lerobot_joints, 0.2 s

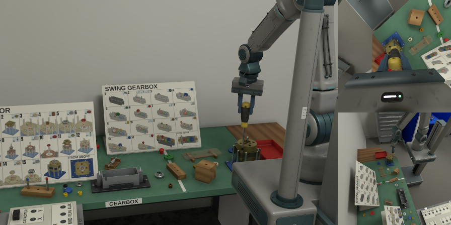R joints -13 7 2 130 -4 41 -132, 410 81 268, 5 -3 -100, 52 86 0, 31. Torso joints 597. Base. Camera -1018 715 846, 91 -21 -36, -22 -97 2
{"j1.pos": -12.6, "j2.pos": 6.9, "j3.pos": 1.8, "j4.pos": 129.9, "j5.pos": -3.5, "j6.pos": 40.8, "j7.pos": -131.8, "grip.pos": 28, "t1.pos": 597.3, "forward.pos": 0.0, "left.pos": 0.0, "turn_left.pos": 0.0}

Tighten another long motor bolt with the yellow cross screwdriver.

{"j1.pos": -14.7, "j2.pos": 7.6, "j3.pos": 0.1, "j4.pos": 129.4, "j5.pos": -4.2, "j6.pos": 41.5, "j7.pos": -112.5, "grip.pos": 20, "t1.pos": 597.0, "forward.pos": 0.0, "left.pos": 0.0, "turn_left.pos": 0.0}
